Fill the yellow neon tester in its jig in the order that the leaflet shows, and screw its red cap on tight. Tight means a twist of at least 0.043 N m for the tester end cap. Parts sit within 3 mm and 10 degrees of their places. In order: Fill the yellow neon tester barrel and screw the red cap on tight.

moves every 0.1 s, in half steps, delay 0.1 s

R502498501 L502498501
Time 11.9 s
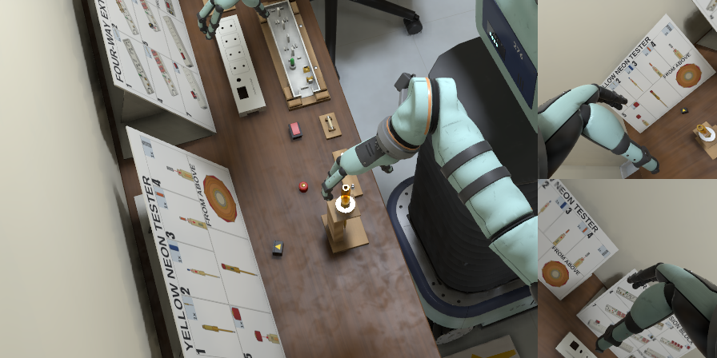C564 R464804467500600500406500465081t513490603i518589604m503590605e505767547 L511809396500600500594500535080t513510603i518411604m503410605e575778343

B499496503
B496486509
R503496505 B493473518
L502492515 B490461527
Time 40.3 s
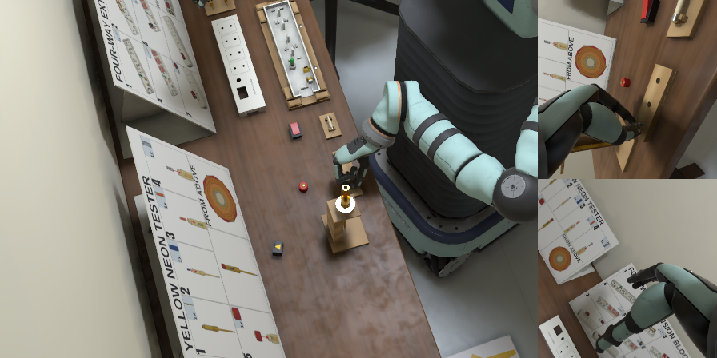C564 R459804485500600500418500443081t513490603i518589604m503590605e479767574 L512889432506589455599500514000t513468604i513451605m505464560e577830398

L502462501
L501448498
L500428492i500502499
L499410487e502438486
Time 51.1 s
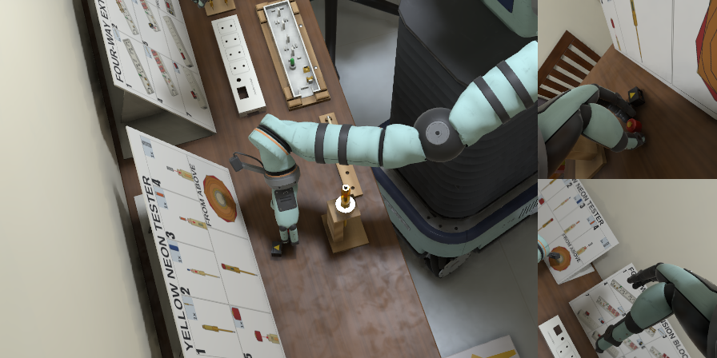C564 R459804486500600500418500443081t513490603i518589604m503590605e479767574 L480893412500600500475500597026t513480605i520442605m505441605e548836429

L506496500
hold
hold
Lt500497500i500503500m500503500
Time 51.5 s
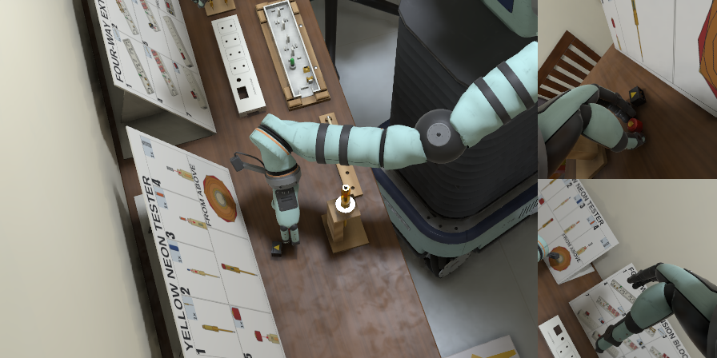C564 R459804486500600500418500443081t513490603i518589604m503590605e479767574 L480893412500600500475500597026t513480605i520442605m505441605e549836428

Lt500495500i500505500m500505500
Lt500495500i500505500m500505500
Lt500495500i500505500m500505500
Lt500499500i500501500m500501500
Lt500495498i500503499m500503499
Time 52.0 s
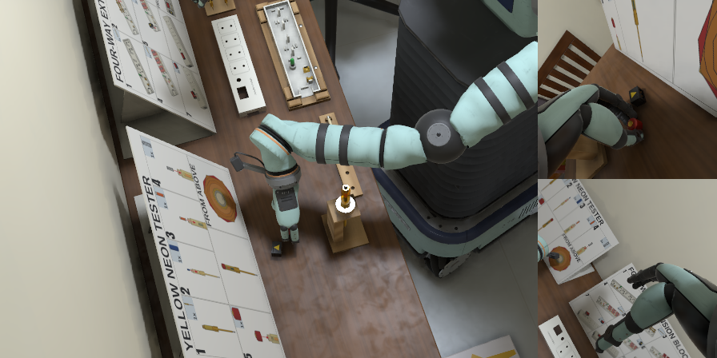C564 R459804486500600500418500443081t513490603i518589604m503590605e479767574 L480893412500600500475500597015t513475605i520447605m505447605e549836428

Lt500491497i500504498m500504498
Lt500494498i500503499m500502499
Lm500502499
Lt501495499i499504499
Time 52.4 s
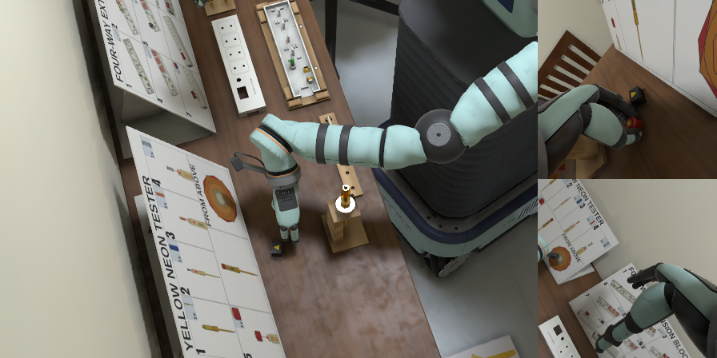C564 R459804486500600500418500443081t513490603i518589604m503590605e479767574 L480893412500600500475500597012t513472604i520448605m505448605e549836429

L504494501m500503499
L504486501
L504476501
L504462499500502500500
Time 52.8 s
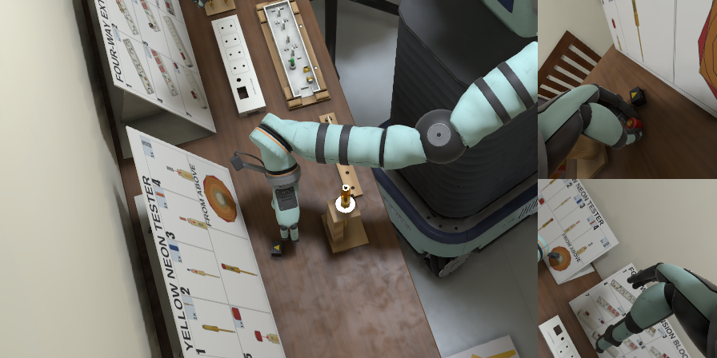C564 R459804486500600500418500443081t513490603i518589604m503590605e479767574 L480892412500600500475500597012t513473604i520448605m505449605e549836428

L506448500501506498500
L511438497501516496500t501493498e512478466
L517432492501528496500t501492498
L520430489502534494500t501491498i499505499m500503499
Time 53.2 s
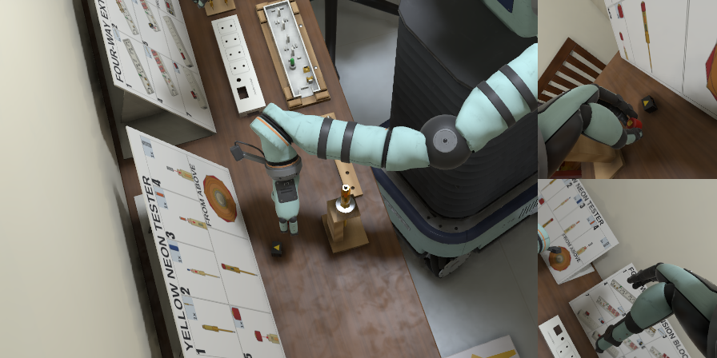C564 R458804486500600500418500443081t513490603i518589604m503590605e479767574 L481882411501600500481500598012t513473604i520448605m505449604e551833423

L520432487502534492500
L520432487500532492500t501491497m500504498
L522428489500532492500i499506498
L526424491499534489500
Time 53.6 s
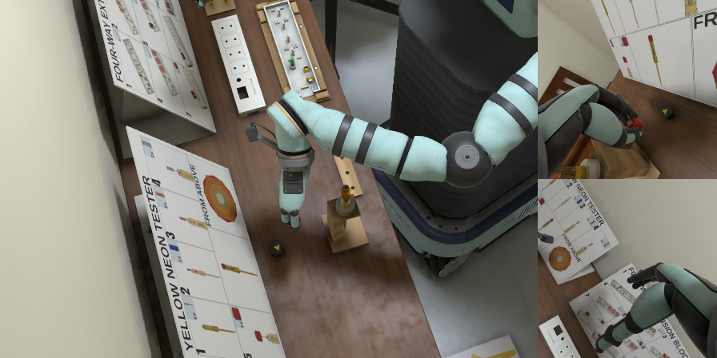C564 R459804485500600500418500443081t513490603i518589604m503590605e479767574 L485867409505600500507500600011t513472604i520448605m505449605e557828413

L529422494499534489500
L532422498499532489500
L536422504495532488500e523438469
L545428511494532486500e530420467
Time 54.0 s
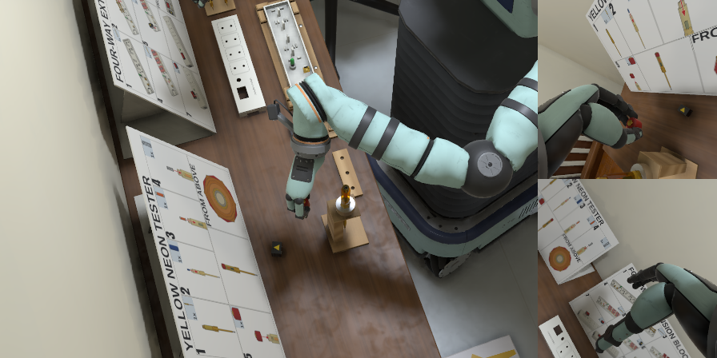C564 R459804485500600500418500443081t513490603i518589604m503590605e479767574 L491851407512599496532500595011t513472604i520449605m505449604e562820405

L552438515496530486500e533420470
L555462518496524486500e534438476
L553484519495518488500
L540502513496512493500
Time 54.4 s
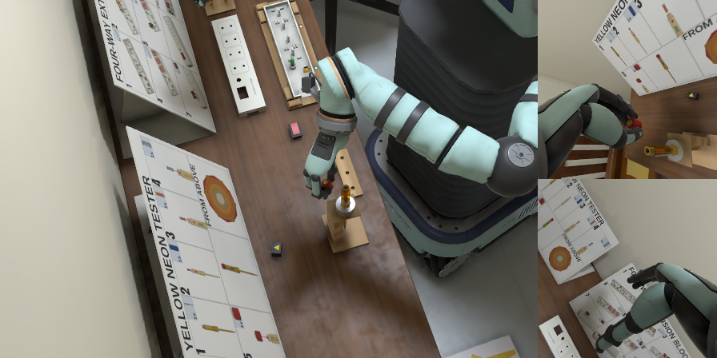C564 R459804486500600500418500443081t513490603i518589604m503590605e479767574 L501839410519597487553501585011t513472604i520449605m505449604e570804398

L525512507499506496500
L512510503501502496500
hold
L503498503
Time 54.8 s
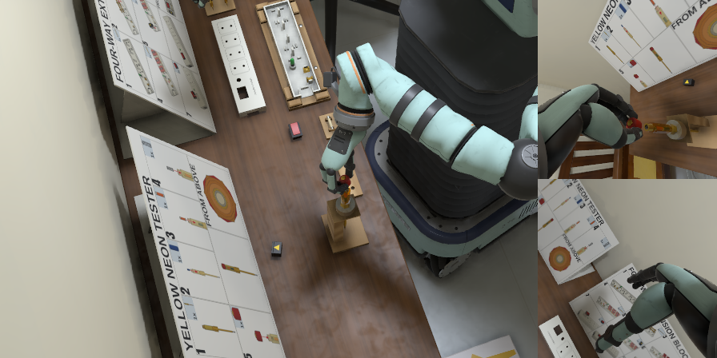C564 R459804485500600500418500443081t513490603i518589604m503590605e479767574 L507841411522596484558500581011t513472604i520449605m505449604e574803396

hold
L501498502
L499508502
L499516504
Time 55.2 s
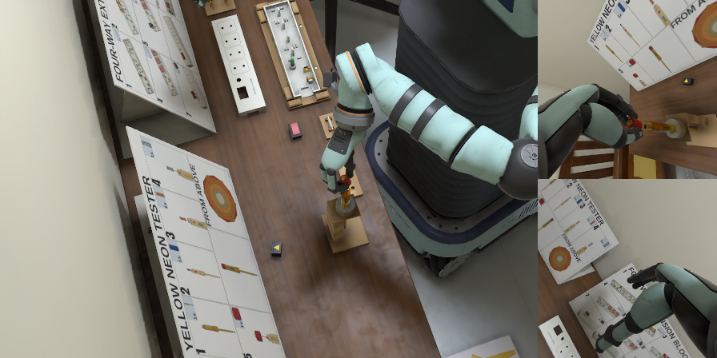C564 R459804485500600500418500443081t513490603i518589604m503590605e479767574 L507841412523596484558500582011t513472604i520449605m505449604e573803396

L501514504
L501510502
L504504501
L506500500499500502500
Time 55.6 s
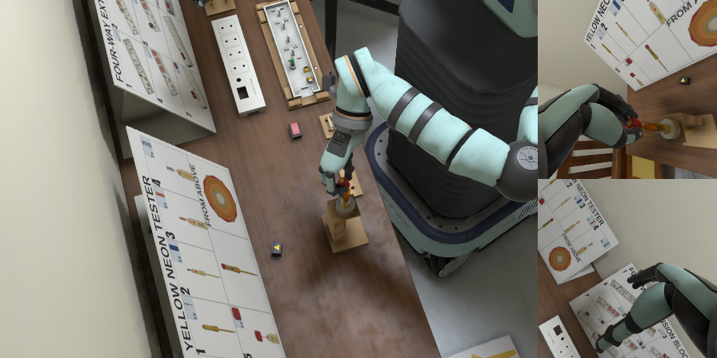C564 R459804485500600500418500443081t513490603i518589604m503590605e479767574 L507845412523596485558500582011t513472604i520449605m505449604e573805396

L507500498503500505500
L507500498507500510500
L507500498514500518500
L507500498516500523500
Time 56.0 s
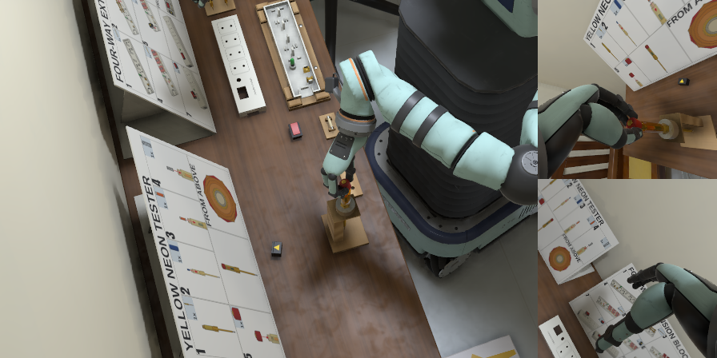C564 R459804486500600500418500443081t513490603i518589604m503590605e479767574 L507845412519597487558500582011t513472604i520449605m505449604e575807395

L507502498516500523500e537542487
L505504497515500521500
L504502499509500513500m500503499
hold
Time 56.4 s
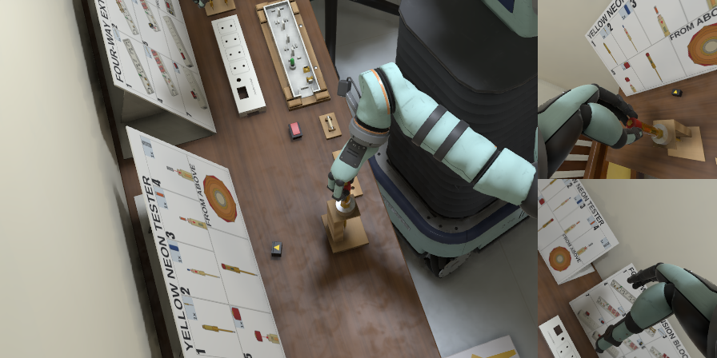C564 R459804485500600500418500443081t513490603i518589604m503590605e479767574 L508846411502600499558500582011t513472604i520449605m505449604e584814392

L501498502
hold
hold
hold
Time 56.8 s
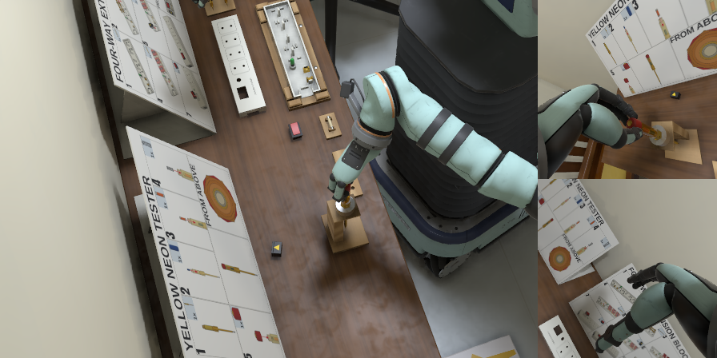C564 R459804485500600500418500443081t513490603i518589604m503590605e479767574 L508847411500600500558500582011t513472604i520449605m505449604e585815392

L501498502
hold
L501498502
hold
hold
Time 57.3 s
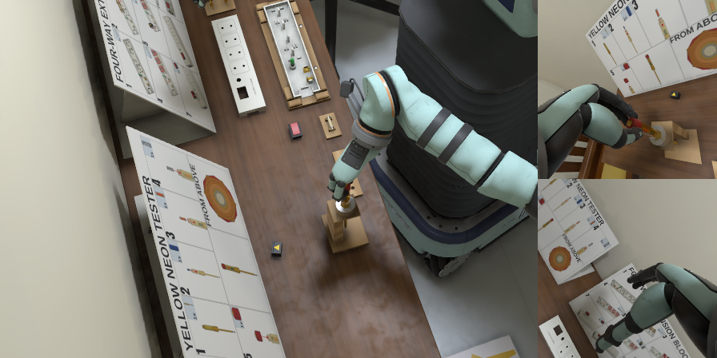C564 R459804485500600500418500443081t513490603i518589604m503590605e479767574 L508847412500600500558500582011t513472604i520449605m505449604e584815392

L502498501500524500500t501488496i499507498m499504499
L502498501500550500500t501482493i499510496m499507497
L503500503502574501500t502480492m499508497
L504500501502594501500i498511496
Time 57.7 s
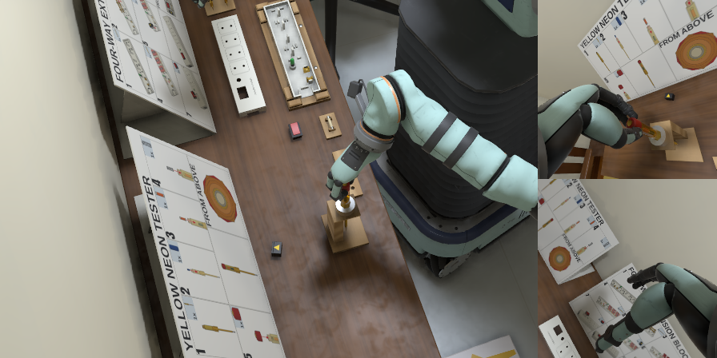C564 R459804486500600500418500443081t513490603i518589604m503590605e479767574 L507847412501600500572500570010t513472604i520449605m505449604e588818391

L502498499499604502500t502481493i498510497
L502498501499606502500e526536503
L500500500502604501500
L500500500502604501500
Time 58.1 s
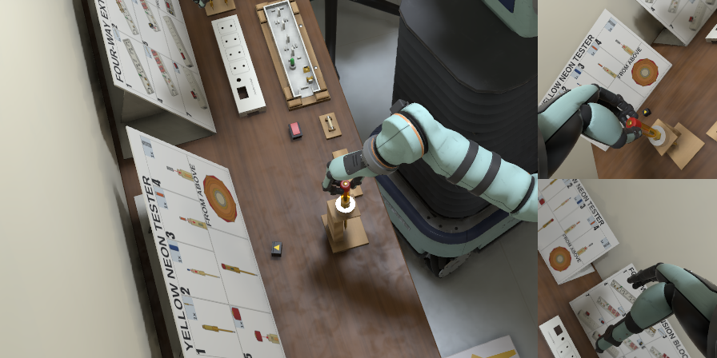C564 R459804485500600500418500443081t513490603i518589604m503590605e479767574 L508847412501600499600499502009t513471604i521449605m504450604e597826391

L501498502502604501500t502483493m501507497e461514512
L501498502502604501500t502484494
L499500502500606500500
L501500502500606500500t501485495i498510497m500506498
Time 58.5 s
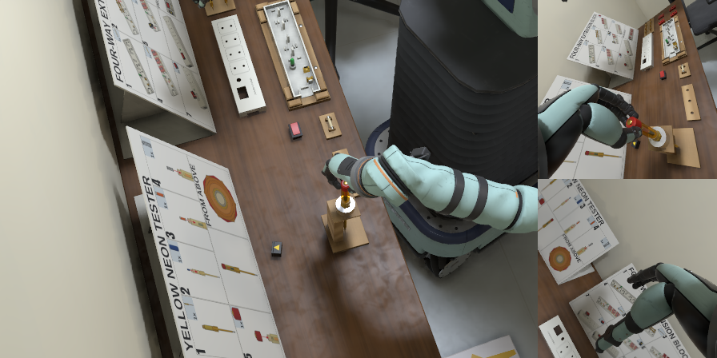C564 R459804485500600500418500443081t513490603i518589604m503590605e479767574 L508847411500600500573500431009t513471604i521449605m505449604e591828393

L501498502500606500500
L501498502500598500500t501485495i498509497
L499498502498560499500t501486495i498508497m499505498
L499498502498520499500t502487496i498507497
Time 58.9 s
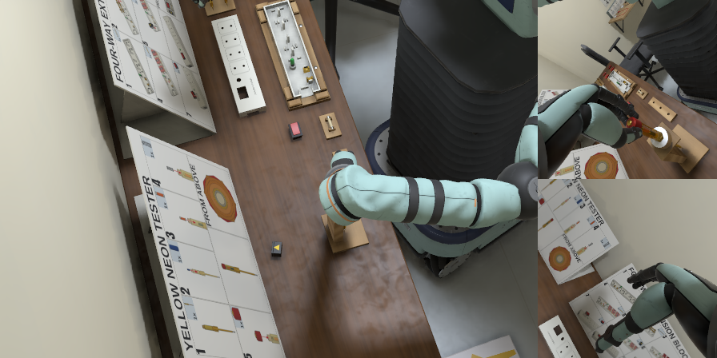C564 R459804485500600500418500443081t513490603i518589604m503590605e479767574 L508847412499600501503501400010t513472604i521450605m505449605e575821397

L504498501t502488496
hold
Lt502486495i498508497
Lt502485495i498509497m500506498
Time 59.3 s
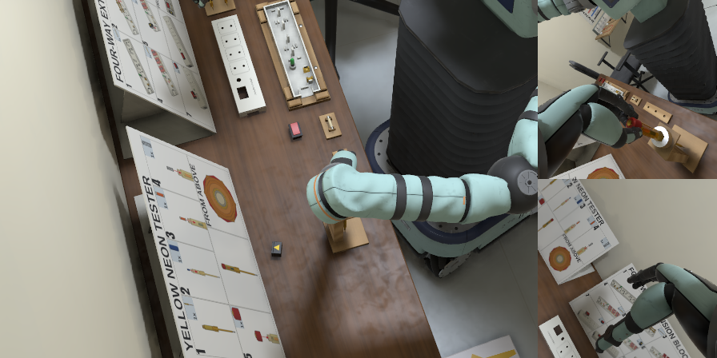C564 R459804485500600500418500443081t513490603i518589604m503590605e479767574 L507847412499600501494501400010t513472604i520449605m505449605e573820398

Lt501491497i499506498m500504498
L502498501500498500500t500499500i500501500m500501500
L502496501500492500500t500501500i500499500m500499500
L502496501500480500500t500501500i500498500m500498500
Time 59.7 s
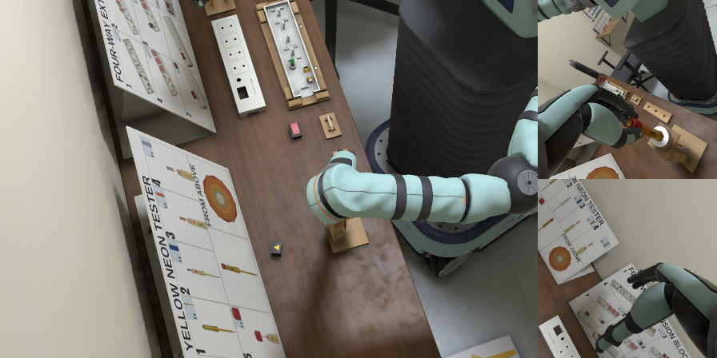C564 R459804485500600500418500443081t513490603i518589604m503590605e479767574 L507847412500600500496500400011t513473604i521449605m504449605e573820398

L502498501500460500500t500501500i500498500m500497500e523524494
L504498501500428500500t500502500i500497500m500497500
L504498501500404500500t500504500i500497500m500497500
L504496501500396500500
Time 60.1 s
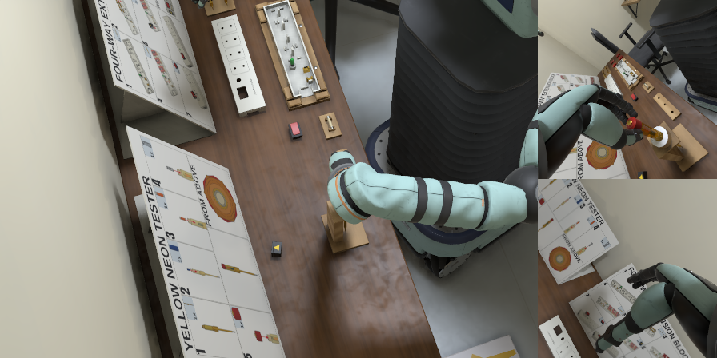C564 R459804485500600500418500443081t513490603i518589604m503590605e479767574 L507847411500600500536500407017t513475604i521446605m505446605e580824396

L502496501500394500500m500498500e566520485
L501498502499394502500i500499500
L501496502499394502500m501499500
L501496502501394502500e524484490
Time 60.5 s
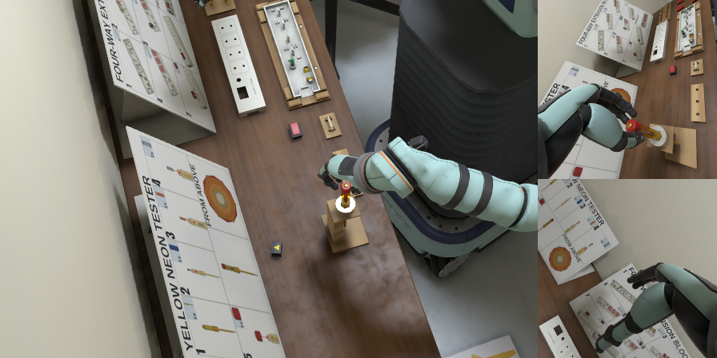C564 R459804485500600500418500443081t513490603i518589604m503590605e479767574 L508847411501600499592499462021t513478604i521444605m505444605e594828392

L501496502501394502500
L501496502499396502500
L501496502500394500500
L499498502500394500500t500501500
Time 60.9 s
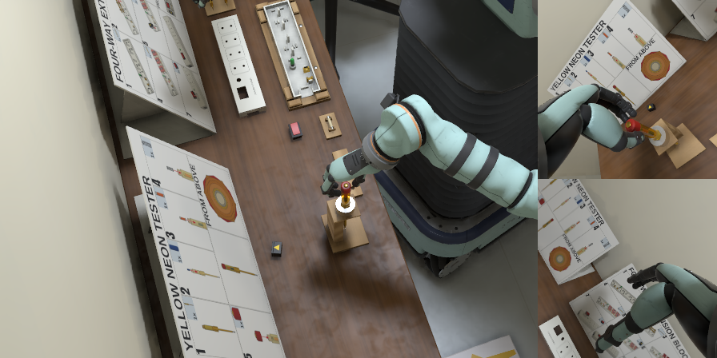C564 R459804485500600500418500443081t513490603i518589604m503590605e479767574 L508847411500600500592500539022t513478604i521443605m505443605e596822390

L499496502500394500500
L501496502498394499500
L501496502498410499500
L501494502499452498500
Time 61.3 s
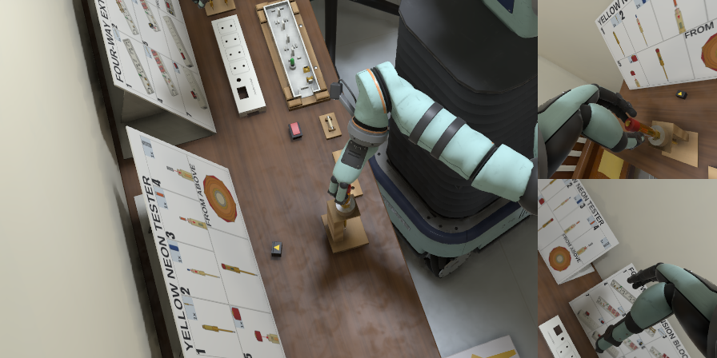C564 R459804485500600500418500443081t513490603i518589604m503590605e479767574 L507847412499600501537500593022t513479604i521443605m506443605e582810392

L502494501499486498500e483494508
hold
L504498499500500500500
hold
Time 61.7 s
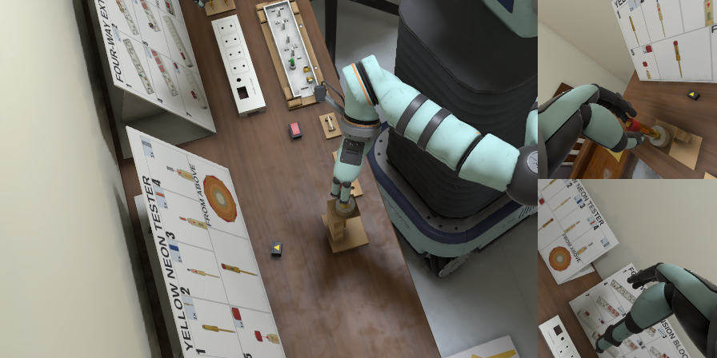C564 R459804485500600500418500443081t513490603i518589604m503590605e479767574 L507847411500600500524500597022t513479604i521443605m506443605e577805395

Lt500496500i499504500m500504500
Lt500495500i499505500m500505500
L501496502500502500500
Lt500496500i500504500m500504500
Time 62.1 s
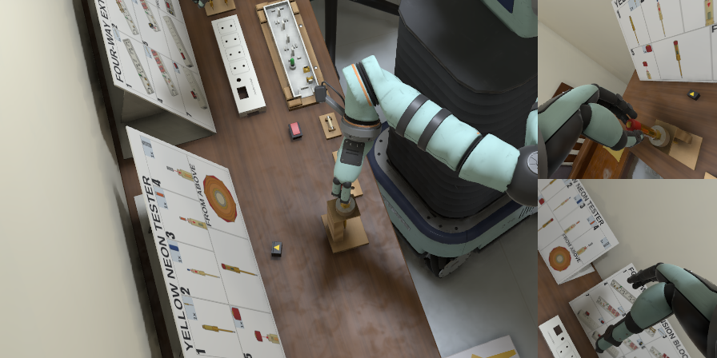C564 R459804485500600500418500443081t513490603i518589604m503590605e479767574 L507847411500600500524500597016t513475604i520447605m506447605e577805394

L504498501500516500500t500498500i500501500m500501500
L504498501500550500500t501490497i499504499m500505498
L504498501502582501500t502483494i499507497m499508496
L504498501502600501500t502480492i499509496m499510495
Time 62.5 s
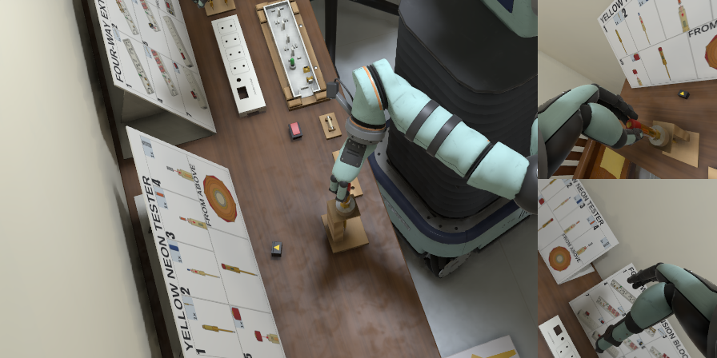C564 R458804486500600500418500443081t513490603i518589604m503590605e479767574 L507847412500600500549499587012t513473604i519449605m506448605e580810393

L502498499499606502500i499510496m499511495
L502496499499608502500t500482493i499509497
L502496501499610502500e541542501
L501498502501610502500
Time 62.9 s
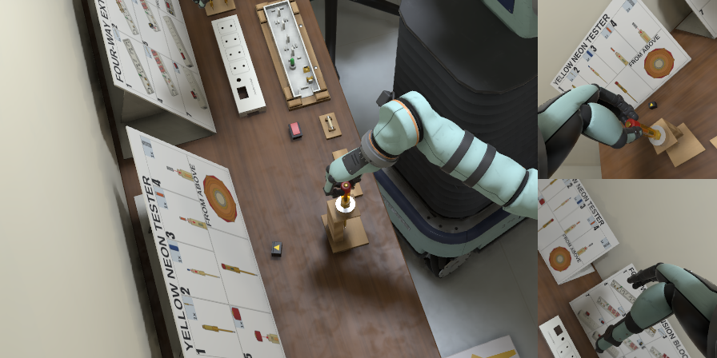C564 R459804485500600500418500443081t513490603i518589604m503590605e479767574 L508847411501600500597499526009t514471604i520451604m505449605e594822390

L499498502502610501500
L500496500502610501500i498507498e470520512
L500496500501608502500
L501496502502608501500t499484494i498506498m500510496
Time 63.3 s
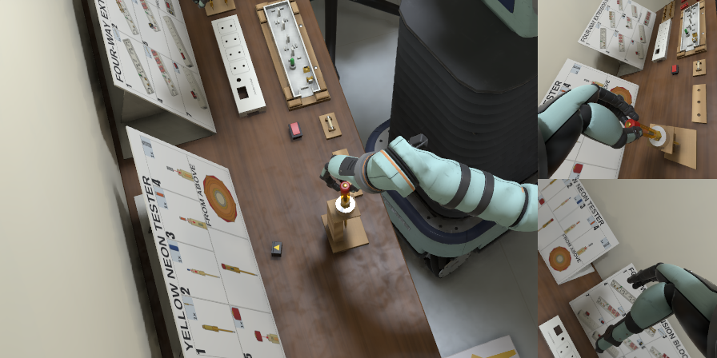C564 R459804485500600500418500443081t513490603i518589604m503590605e479767574 L508847411500600500584500446009t514471604i520451605m505449605e595828392

L501496504500610500500t499485494
L501496504500610500500t499486495m500509496
L499496504500592500500i499506498
L499496502498550499500t499487495i499505498
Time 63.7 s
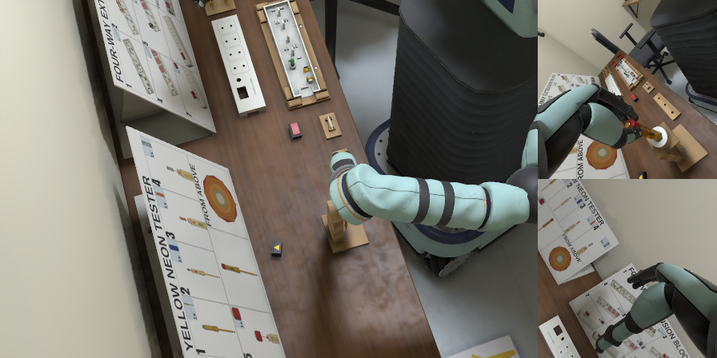C564 R459804485500600500418500443081t513490603i518589604m503590605e479767574 L508847411499600501519501402009t514472604i520451605m505449605e580824395

Lt499487496m500508496
Lt498491498i499503499m500507498
L504496501500500500500t498491497m500507497
hold
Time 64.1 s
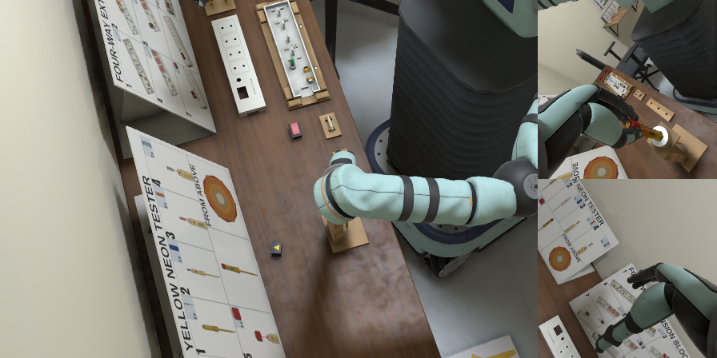C564 R459804485500600500418500443081t513490603i518589604m503590605e479767574 L507847411500600500506500400010t513472604i520451605m505448605e575821397

Lt500494498i500502499m500504498
L501498502500498500500t500499500i500501500m500501500
L501498502500482500500t500501500i500499500m500499500
L503498503500448500500t500501500i500498500m500499500e532528490
